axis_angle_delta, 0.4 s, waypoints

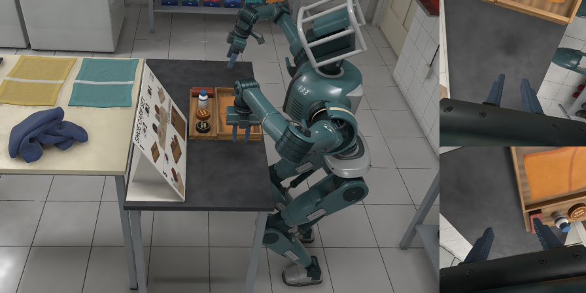R 356 -287 154, 28 1 -96, -1 100 1, 72. L 333 168 126, 0 0 -100, -100 -3 0, 30. Base. Camera 480 1352 1162, -5 -74 -67, -100 2 6

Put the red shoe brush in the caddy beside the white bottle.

done
